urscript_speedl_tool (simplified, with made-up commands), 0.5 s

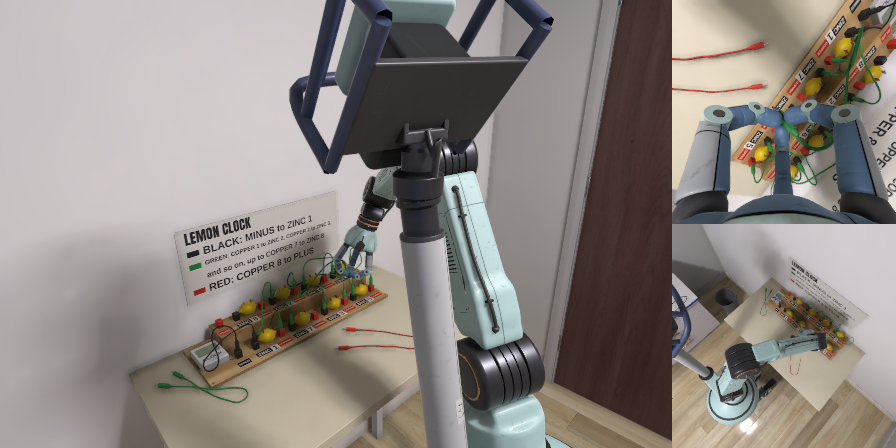R 11 514 998, -37 92 -11, -75 -23 63, 7, tips 0 -11 129, 10 3 132, -12 4 131. Base. Camera 697, -1 34 94, 100 4 0

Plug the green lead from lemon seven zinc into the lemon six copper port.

speedl(in_tool([-0.139, 0.199, -0.013, -0.77, -0.19, -0.46]), a=5)
rq_move(255)
set_thumb([0.000, 0.000, 0.000])
set_index([-0.002, 0.002, -0.002])
set_middle([0.000, 0.003, 0.000])
set_base([0.000, 0.000, 0.000])
